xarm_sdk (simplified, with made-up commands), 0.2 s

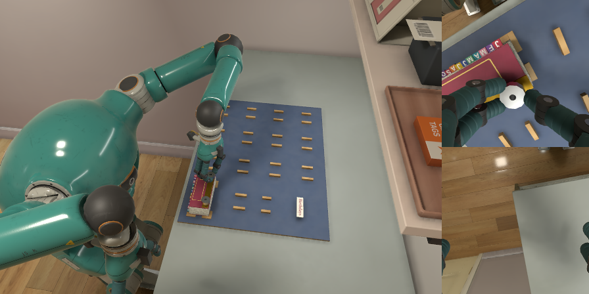R 371 -345 1073, 0 0 -100, 0 100 0, 126, tips 0 -75 146, 12 74 147, -12 74 147. L 379 107 894, 0 0 -100, 42 91 0, 16, tips 0 16 145, 12 -17 146, -12 -17 147. Base. Camera 615 -610 1754, -19 68 -70, 96 27 0
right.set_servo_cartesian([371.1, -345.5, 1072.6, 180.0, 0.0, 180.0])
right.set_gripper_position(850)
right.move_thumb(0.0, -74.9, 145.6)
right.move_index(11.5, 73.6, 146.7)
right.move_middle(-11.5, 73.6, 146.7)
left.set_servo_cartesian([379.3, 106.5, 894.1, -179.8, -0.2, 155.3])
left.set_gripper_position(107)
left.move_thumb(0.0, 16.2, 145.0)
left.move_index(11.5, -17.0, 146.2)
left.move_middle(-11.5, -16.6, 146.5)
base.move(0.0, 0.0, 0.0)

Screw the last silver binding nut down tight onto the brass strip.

right.set_servo_cartesian([371.0, -345.6, 1072.6, 180.0, 0.0, 180.0])
left.set_servo_cartesian([379.5, 106.6, 890.1, -179.8, -0.2, 151.8])
left.set_gripper_position(6)
left.move_thumb(0.0, 1.2, 139.0)
left.move_index(11.5, -5.4, 142.4)
left.move_middle(-11.5, -4.1, 142.1)
base.move(-0.1, 0.1, 0.0)
